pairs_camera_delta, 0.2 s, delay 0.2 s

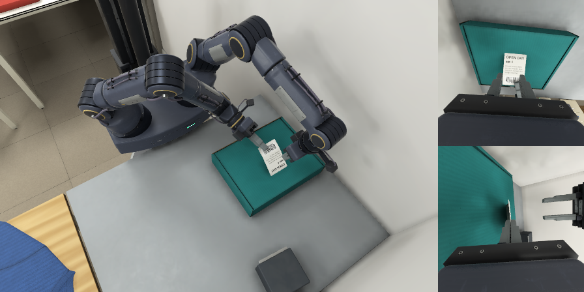R 160 4 998, 72 68 8, 23 -14 -96, 0. L 236 25 906, -16 26 95, -85 46 -27, 36. Base. Camera 985, 0 -51 -86

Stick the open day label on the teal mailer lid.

R: position x=-4 y=+0 z=+11 rotation rx=+3.4 ry=-1.8 rz=+1.1 grip=-1 | L: position x=-7 y=+7 z=+17 rotation rx=-0.1 ry=+0.0 rz=+0.0 | base forward=+0 left=+0 turn_left=+0.0
